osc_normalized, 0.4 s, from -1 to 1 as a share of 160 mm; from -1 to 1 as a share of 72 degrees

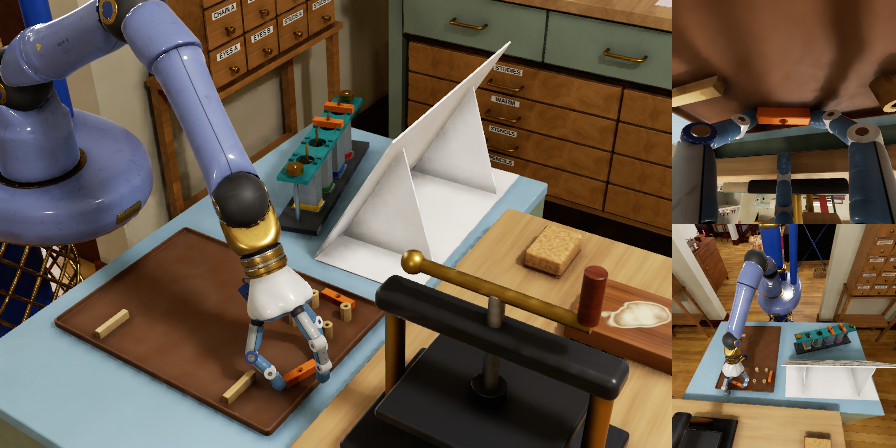R 725 -119 831, 48 -15 -86, 67 70 25, 63, tips 0 -41 146, 34 20 146, -34 19 146. Base. Camera 1264 -802 1660, -48 68 -56, 83 56 -3

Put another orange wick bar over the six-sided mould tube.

[-0.035, 0.057, 0.328, 0.006, 0.005, -0.019, 0.54, 0.000, 0.049, -0.013, -0.046, -0.047, -0.016, 0.051, -0.027, -0.014, 0.000, 0.000, 0.000]
